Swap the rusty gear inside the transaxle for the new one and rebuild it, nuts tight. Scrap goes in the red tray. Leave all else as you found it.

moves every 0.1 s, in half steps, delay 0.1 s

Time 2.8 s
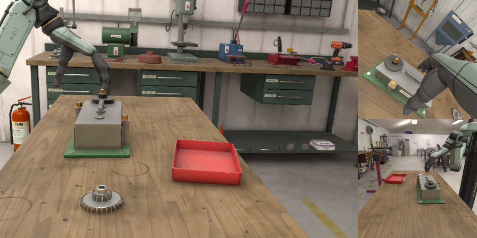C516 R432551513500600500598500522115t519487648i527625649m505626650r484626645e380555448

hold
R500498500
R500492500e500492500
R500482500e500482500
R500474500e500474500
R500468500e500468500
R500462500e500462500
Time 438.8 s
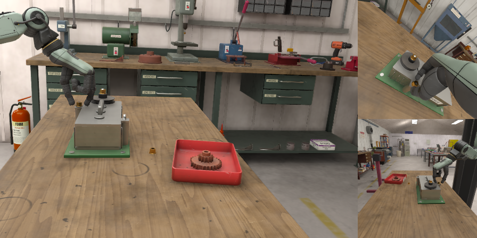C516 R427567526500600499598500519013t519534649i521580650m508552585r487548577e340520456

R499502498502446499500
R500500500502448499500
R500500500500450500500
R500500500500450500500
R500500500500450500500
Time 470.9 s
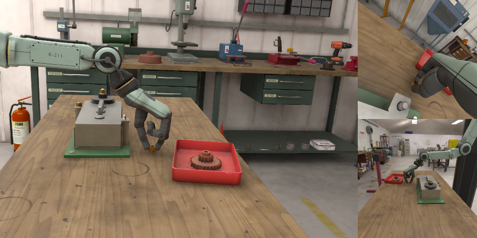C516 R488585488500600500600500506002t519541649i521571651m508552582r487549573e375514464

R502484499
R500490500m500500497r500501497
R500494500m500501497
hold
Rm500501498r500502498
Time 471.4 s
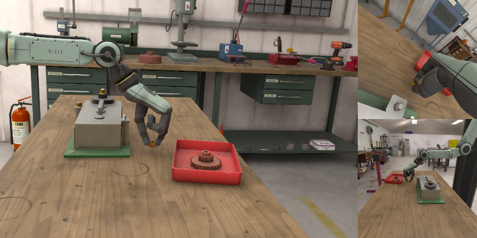C516 R488583488500600500600500506002t519541649i521571651m508553577r487550569e375514464

hold
R500498500500496500500
R500492500500490500500
R500486500502482499500
R498480501502472499500
R498476501500466500500
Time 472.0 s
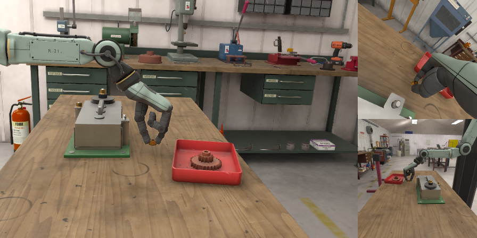C516 R489581488500600500599500513003t519541649i521571651m508554576r487552567e375514464

R500474500500466500500
R500474500500466500500
R498476501500464500500
R496476501501464502500
R496476501501466502500
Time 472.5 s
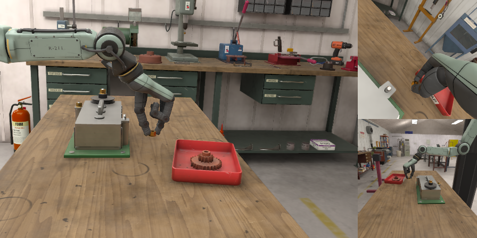C516 R488575488501600500589500545003t519541649i521571651m508554576r487552567e377513461

R496478501500466500500
R494480502500464500500
R494480502501464502500
R494480502501466502500
R492482502501466502500
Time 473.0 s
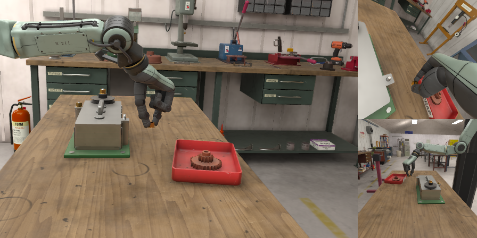C516 R487569489501600500569500572003t519541649i521571651m508554576r487552567e383511459

R493482504501464502500
R491482505501464502500
R491482505500466500500
R488486503500466500500
R487486506501466502500t503513496
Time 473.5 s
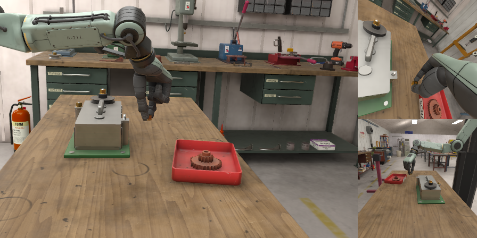C516 R484564490501600500542500591003t519541649i521571651m508554576r487552567e390508458

R487488506501464502500
R485490506501464502500
R483492507501466502500
R482494509500466500500
R477496508500466500500
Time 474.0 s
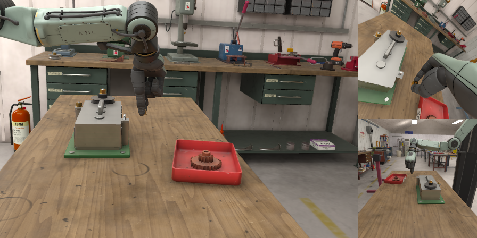C516 R481561491500600500509500600002t520541649i521571651m508554576r487552567e397504458

R475498509501466502500
R476500511501464502500
R476500511500464500500
R478498510500466500500
R476500511499466502500
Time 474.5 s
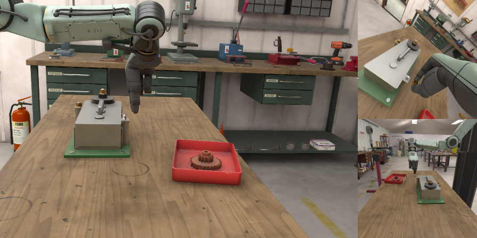C516 R474560494501600500476500597002t520541649i521571651m508554576r487552567e400501460

R475500509499464502500
R475500509500464500500
R480500510500470500500
R485502506501480502500
R492502502501488502500
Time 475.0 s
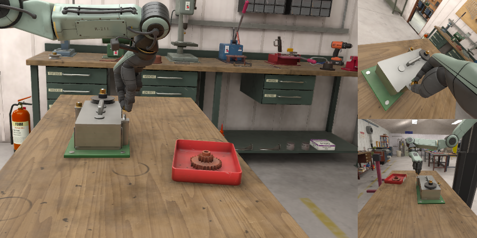C516 R468561496500600500446500584002t520541649i521571651m508554576r487552567e403499464

hold
hold
hold
R500504500
R500510500
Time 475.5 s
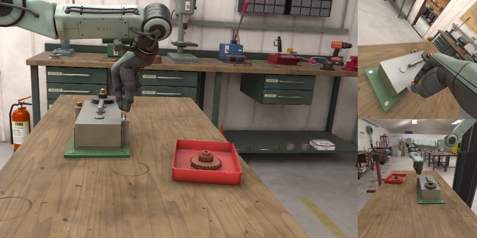C516 R467561497500600500442500581002t520541649i521571651m508554576r487552567e404498464

R500512500
R500512500
R500510500499500498500
R500508500
hold
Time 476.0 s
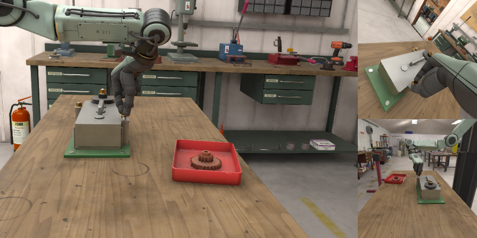C516 R467564497500600500442500581002t520541649i521571651m508554576r487552567e404498464

hold
R500500500
hold
hold
R500502500
